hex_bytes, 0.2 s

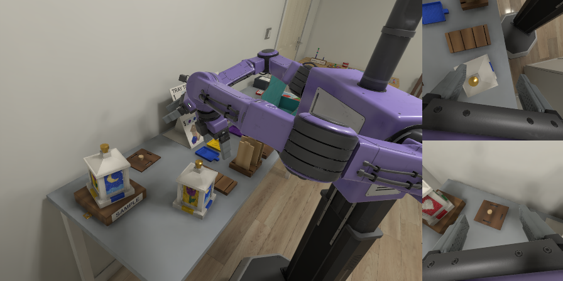R -122 465 906, -78 62 -1, -2 0 100, 90. L 64 423 639, 27 95 18, 56 1 -83, 90. Base. Camera 694, 6 53 84, 99 -11 0

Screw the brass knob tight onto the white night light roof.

8008008008008008000A784D90A7E794796252D0B7800800800
